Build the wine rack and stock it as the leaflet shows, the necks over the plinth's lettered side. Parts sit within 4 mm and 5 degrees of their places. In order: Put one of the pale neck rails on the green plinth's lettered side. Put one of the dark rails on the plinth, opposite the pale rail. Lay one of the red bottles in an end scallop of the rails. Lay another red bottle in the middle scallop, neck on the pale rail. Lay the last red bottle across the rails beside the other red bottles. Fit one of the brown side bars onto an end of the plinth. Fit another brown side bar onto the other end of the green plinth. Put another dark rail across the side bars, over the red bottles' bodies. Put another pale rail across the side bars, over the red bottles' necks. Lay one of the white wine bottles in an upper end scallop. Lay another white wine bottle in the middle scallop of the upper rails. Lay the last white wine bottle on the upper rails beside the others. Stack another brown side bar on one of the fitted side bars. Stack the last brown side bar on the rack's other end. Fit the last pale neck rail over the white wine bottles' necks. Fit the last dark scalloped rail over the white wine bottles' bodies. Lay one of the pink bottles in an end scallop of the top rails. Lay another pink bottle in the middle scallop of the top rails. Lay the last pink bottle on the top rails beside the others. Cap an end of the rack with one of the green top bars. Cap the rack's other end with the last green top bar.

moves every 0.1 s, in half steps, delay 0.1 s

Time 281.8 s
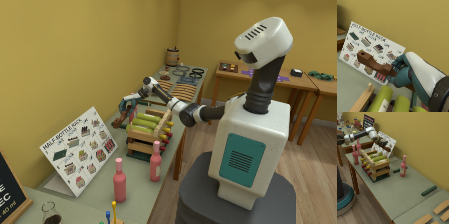C529 R455660526476591467403480513019t515531624i522566625m504563625r488561621l473563609e541632479

R576468548499500496500
R566490537497500497500
R551510526497502497500
R528514511
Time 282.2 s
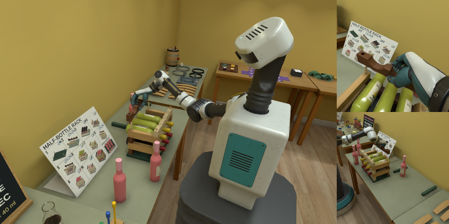C529 R469656536478591466403482514019t515531624i522566625m504563625r488561621l473563609e550629487

hold
hold
Rt500524491
hold
